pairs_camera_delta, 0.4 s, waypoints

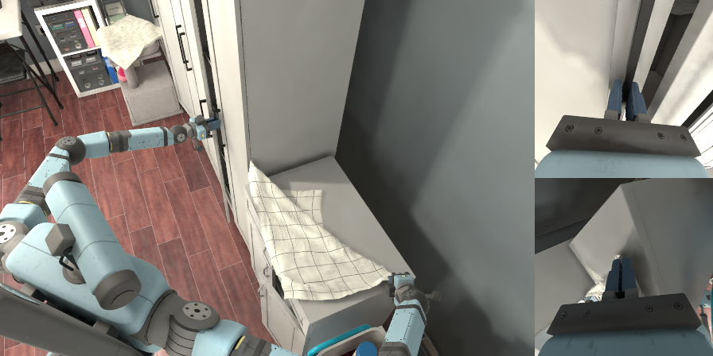R 418 337 1301, -2 -13 99, 4 99 13, 2. L -213 -234 1667, 85 -34 40, -52 -68 53, 10. Camera 2162, -1 -61 -79

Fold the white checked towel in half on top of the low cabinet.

R: position x=+2 y=+3 z=-1 rotation rx=+0.3 ry=-0.1 rz=+0.1 grip=-2 | L: position x=-29 y=+19 z=-15 rotation rx=-0.8 ry=-5.6 rz=-5.9 grip=-5
